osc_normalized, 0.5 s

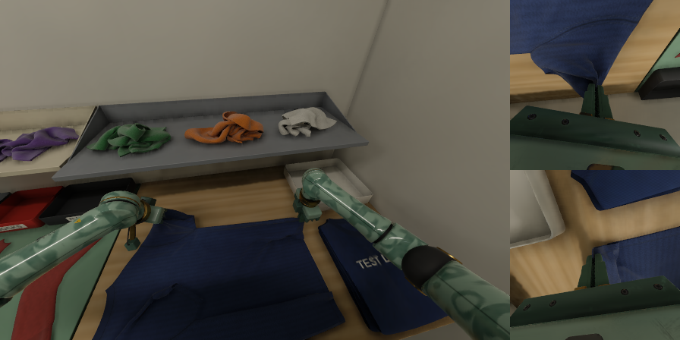R 514 -178 77, 9 1 -100, -98 -19 -9, 3. L 492 342 136, 55 11 -83, 9 98 18, 3. Base. Head 0 40. Camera 133 0 640, 76 0 -64, 0 -100 0

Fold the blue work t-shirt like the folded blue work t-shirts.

[-0.070, -0.019, 0.054, 0.027, -0.149, 0.006, 0.89, -0.331, -0.051, 0.276, -0.056, 0.254, -0.005, 0.89, 0.000, 0.000, 0.000, 0.000, 0.000]
